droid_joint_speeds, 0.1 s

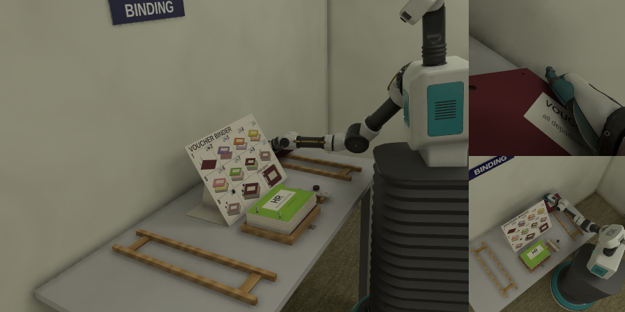R joints 34 22 58 31 -19 -6, 685 -448 -18, 55 -1 -84, 82 -20 54, 0, tips 53 101 78, 22 56 85, 5 57 89, -12 54 86, -29 53 79. Torso joints 282. Base. Camera 335 1292 696, 22 -91 -36, -97 -20 -9

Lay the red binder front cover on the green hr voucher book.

[-0.03, -0.10, -0.04, -0.69, 0.11, 0.97, 1.00, 0.000, 0.000, 0.000, 0.000, 0.000, 0.000, 0.000, -0.005, -0.013, 0.000, 0.000, 0.000, 0.000, 0.000, 0.000, 0.000, 0.000, 0.000, 0.00]
